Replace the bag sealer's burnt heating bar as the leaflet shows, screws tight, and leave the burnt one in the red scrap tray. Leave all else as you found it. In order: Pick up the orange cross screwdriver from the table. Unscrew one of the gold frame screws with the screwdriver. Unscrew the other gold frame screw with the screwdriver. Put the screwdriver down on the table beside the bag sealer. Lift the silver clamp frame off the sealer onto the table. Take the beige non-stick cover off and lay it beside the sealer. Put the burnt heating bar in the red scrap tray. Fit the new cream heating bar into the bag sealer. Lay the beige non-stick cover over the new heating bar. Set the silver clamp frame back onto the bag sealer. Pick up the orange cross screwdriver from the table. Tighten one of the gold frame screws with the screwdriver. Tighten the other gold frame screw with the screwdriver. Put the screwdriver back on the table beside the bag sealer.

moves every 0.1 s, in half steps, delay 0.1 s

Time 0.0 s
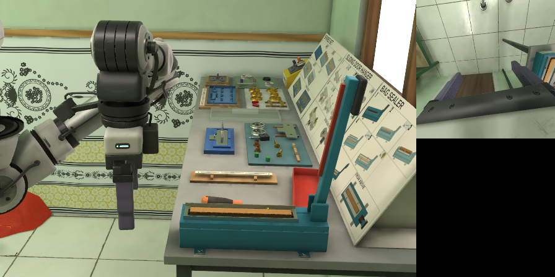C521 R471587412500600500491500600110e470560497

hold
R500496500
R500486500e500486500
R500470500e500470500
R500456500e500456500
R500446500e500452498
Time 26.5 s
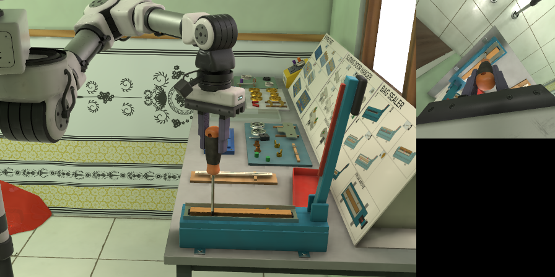C521 R503594485500600500405500531031e440539550

R502506500500374502500e502504501
R502506501500374502500e500496500
R502506501500374500500e504504499
R500506502500374500500e498502500
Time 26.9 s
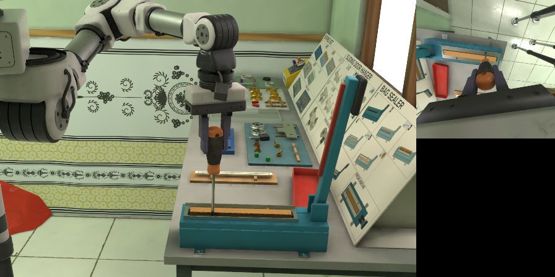C521 R503594485500600500415500447031e440539550

R500506502500374502500e502504500
R502506501500374502500e502504501
R500506502500374502500e500500500
R500506502500374502500e500504502
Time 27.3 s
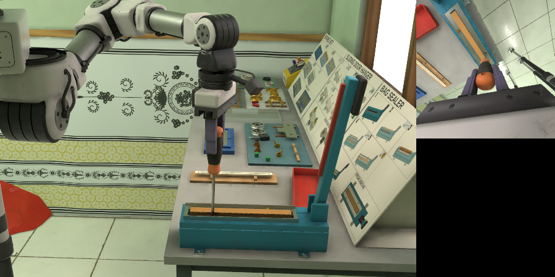C521 R503594485500600500486500401031e440539550

R500506502500374500500e498498499
R500506502502374501500e500502502
R500506502500374502500e500502500
R499506502500374500500e498500499
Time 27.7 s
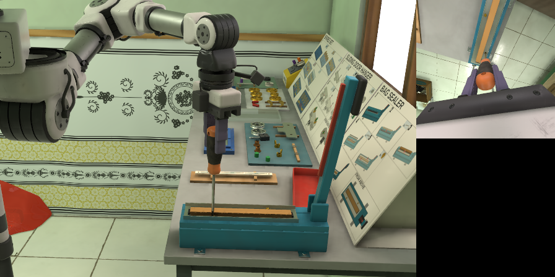C521 R503594485500600500567500426031e440539550

R499506502500374500500e498504500
R498506500502382500500e498500500
R500506500500422502500
R500506500500466500500
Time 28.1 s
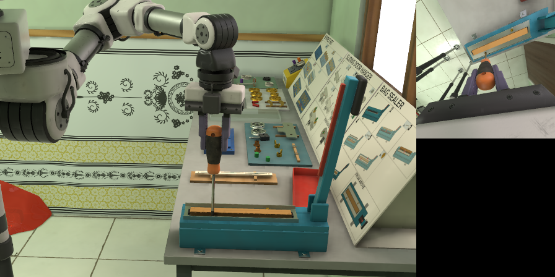C521 R503594486500600500600500492031e439538550

hold
hold
hold
R502496500
R502490500500508500500
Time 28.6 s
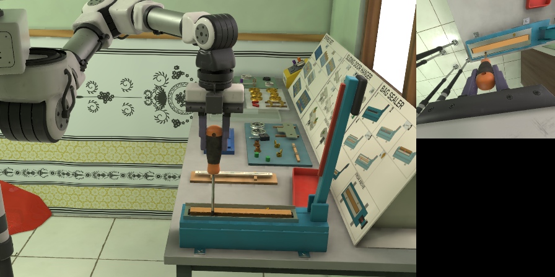C521 R503594486500600500600500495031e439538549

R502488500500550500500
R501492498500594500500
R501498498500620500500e526558514
R502500500500624500500
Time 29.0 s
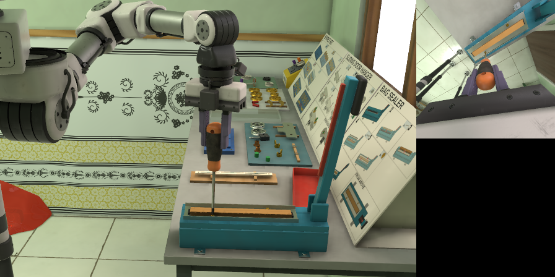C521 R503592485500600500583500445031e442544551

R500500498500624500500e516534506
R500500498500624498500e509520502
R500500498500624498500e500502500
R500500498500624500500e502506501
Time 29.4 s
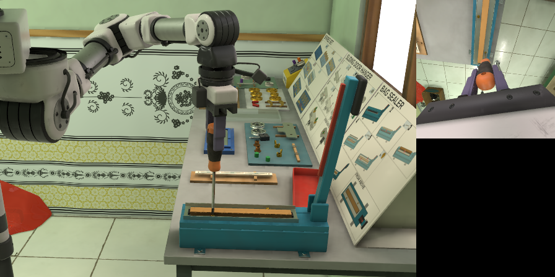C521 R503592485500600500511500401031e445550552

R498500499500624500500e498492499
R498500499500626500500e500498500
R498500500500626500500e498496500
R498500499498624500500e504506499
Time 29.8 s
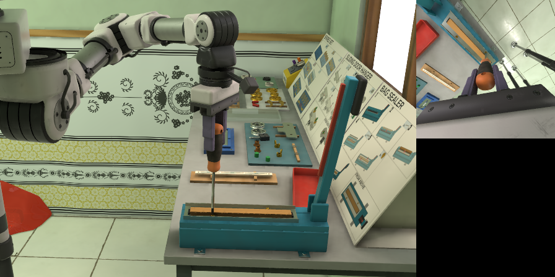C521 R503592485500600500431500428031e445549552

R498500500498624500500e498502500
R498498500500624500500e496498501
R498498500500626498500e498500500
R498500500500626500500e498492499
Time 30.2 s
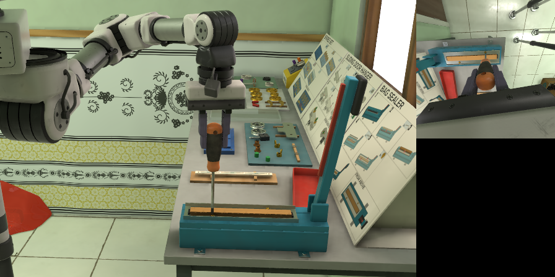C521 R503592485500600500400500507031e444550552

R500500502500624500500e500506502
R500500502500624500500e498500500
R500500500498624500500e500506502
R499500502500624500500e496496501
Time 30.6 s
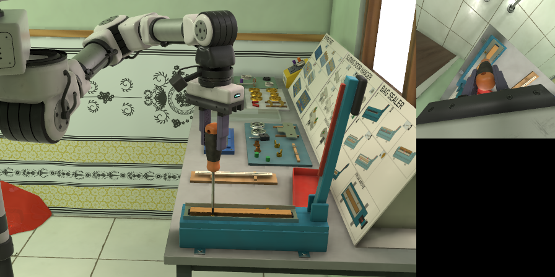C521 R503592485500600500441500581031e444550552

R500502502500626500500e497500503
R500506502500618500500e498498500
R500510500500576500500
R500512500500524500500
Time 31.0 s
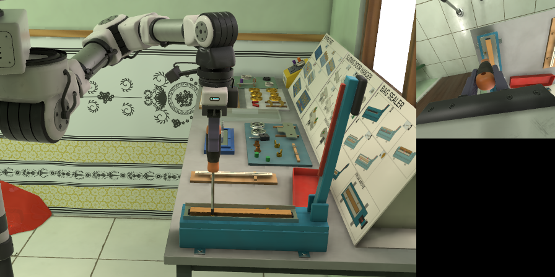C521 R503593485500600500512500599031e444550552

R500508500500458500500e489482499
R500504500500406500500e482456492
R500506500500378500500e482462494
R500504498502374501500
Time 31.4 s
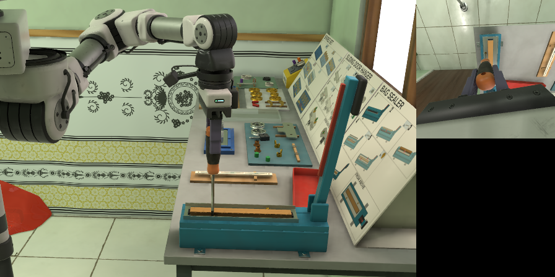C521 R502594485500600500463501593031e441545551

R500506500502374501500
R500506500500372502500e492478494
R500506500500372500500e501500498
R502506500502374501500e504502501
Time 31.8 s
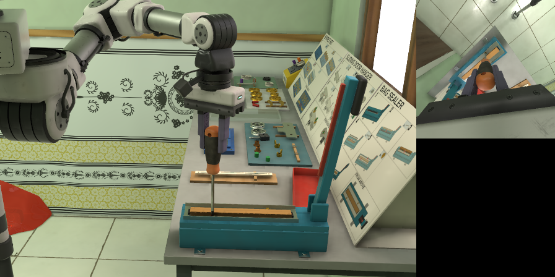C521 R503594485500600500405501531031e440540550

R502506500500374502500e504504501
R502506500500372502500e500494498
R502506501500372502500e500502502
R500506502500372502500e500500500
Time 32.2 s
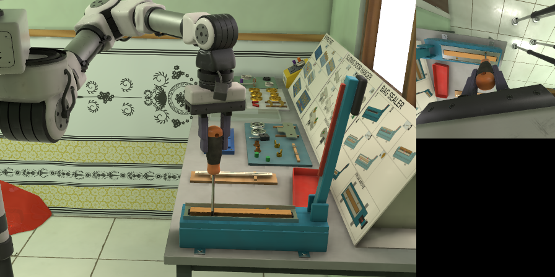C521 R503594485500600500415500447031e440539550

R500506502500372502500e502506501
R500506502500372502500e502506501
R500506502500374502500e500498498
R500506502500374502500e502502500
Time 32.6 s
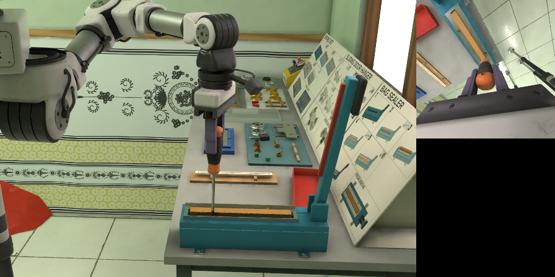C521 R503594485500600500486500401031e440539550

R500506502502372501500e500494498
R500506502502372501500e502504501
R500506502500372500500e499504502
R499506502500374500500e498502500
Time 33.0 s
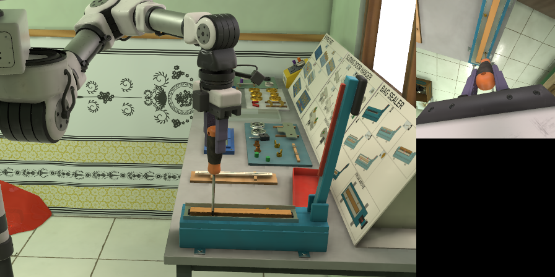C521 R503594485500600500567500426031e440539550

R499506502500374500500e495492497
R498506500500380500500e500510502
R500506500500420500500e505518505
hold
